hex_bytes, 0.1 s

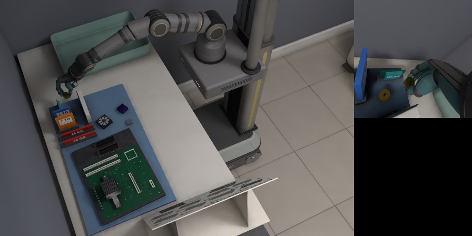R -495 1313 1070, -9 97 -23, -93 0 36, 17, tips 12 23 104, 20 54 105, 5 53 105. Base. Camera 1398, -2 81 58, 100 2 0

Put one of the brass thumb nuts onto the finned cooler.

8297F975F800800800F74800800800800800800800800800800800800
